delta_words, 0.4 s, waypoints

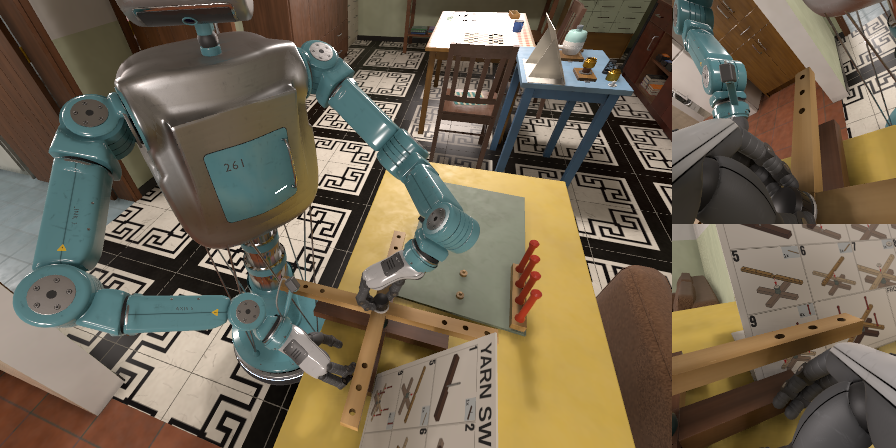R -11 651 291, 62 72 31, 45 0 -90, 39, tips 15 20 124, 21 74 125, 4 74 125. L 68 573 374, 0 100 0, 98 0 19, 22, tips 19 -28 124, 21 -64 125, 4 -65 125. Base. Camera 678, -3 69 72, 100 4 0

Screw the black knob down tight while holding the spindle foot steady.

R right 4 up 10 near 4 tipaway 6 cw 7 tipleft 2 open 1t500500500i500500500m500500500 L right 0 ccw 1 open 4t500503500i500498500m500497500 B500500500
